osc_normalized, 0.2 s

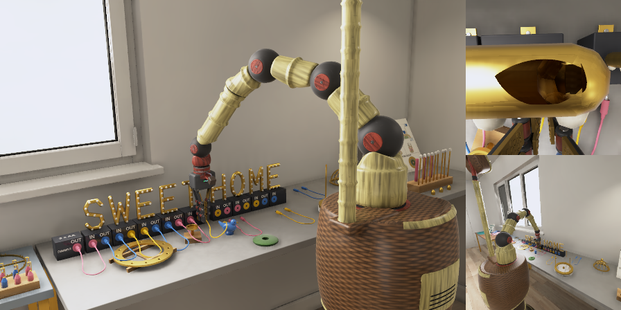R 657 247 47, 1 -1 -100, 1 -100 1, 8. Base. Camera -816 1038 671, 82 -52 -22, -54 -84 -3

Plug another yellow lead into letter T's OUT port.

[0.002, -0.002, -0.006, 0.000, 0.000, 0.000, 0.99, 0.000, 0.000, 0.000]
